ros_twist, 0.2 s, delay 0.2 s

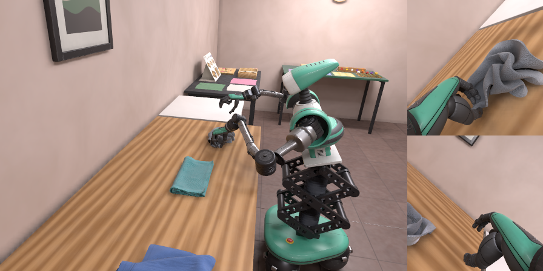R 563 -209 946, 49 13 -86, 83 22 51, 60, tips 15 9 124, 24 84 125, 6 84 125, -10 40 66, -21 39 60. L 557 77 817, 8 -2 -100, -94 34 -8, 14, tips 15 -31 125, 24 -62 126, 7 -59 126, -10 -40 66, -22 -39 59. Base. Camera 340 1656 1540, 18 -90 -39, -98 -21 3

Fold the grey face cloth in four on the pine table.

right_twist: {linear: {x: 0.000, y: 0.000, z: 0.000}, angular: {x: 0.00, y: 0.00, z: 0.00}}
right_gripper: {position: 0.060}
right_thumb: {thumb_x: 0.000, thumb_y: 0.000, thumb_z: 0.000}
right_index: {index_x: 0.000, index_y: 0.000, index_z: 0.000}
right_middle: {middle_x: 0.000, middle_y: 0.000, middle_z: 0.000}
right_ring: {ring_x: 0.000, ring_y: 0.000, ring_z: 0.000}
right_little: {little_x: 0.000, little_y: 0.000, little_z: 0.000}
left_twist: {linear: {x: 0.015, y: -0.005, z: -0.005}, angular: {x: 0.00, y: 0.00, z: 0.00}}
left_gripper: {position: 0.000}
left_thumb: {thumb_x: 0.000, thumb_y: -0.016, thumb_z: -0.004}
left_index: {index_x: 0.001, index_y: 0.028, index_z: -0.004}
left_middle: {middle_x: 0.000, middle_y: 0.022, middle_z: -0.004}
left_ring: {ring_x: 0.000, ring_y: 0.000, ring_z: 0.000}
left_little: {little_x: 0.000, little_y: 0.000, little_z: 0.000}
cmd_vel: {linear: {x: 0.000, y: 0.000}, angular: {z: 0.00}}
